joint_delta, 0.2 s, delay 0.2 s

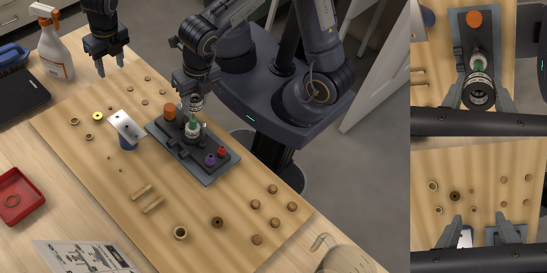R joints 26 25 40 95 -37 74 -66, 461 -238 186, 0 0 -100, -100 -1 0, 51. L joints -86 52 -77 100 33 73 81, 379 13 200, 0 0 -100, -99 17 0, 41. Torso joints 537. Base. Camera 873 507 1014, -44 -39 -81, -73 68 6

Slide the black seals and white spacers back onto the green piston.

L512514521522516465490492 B500500500
